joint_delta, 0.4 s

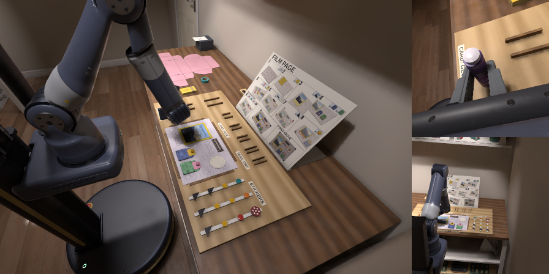R joints 8 49 111 69 60 23, 396 137 66, 0 82 -57, 100 0 0, 23. Torso joints 502. Base. Camera 307 -550 594, 25 65 -72, 94 -35 1

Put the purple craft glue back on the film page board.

R500509497505500492522 B500500500
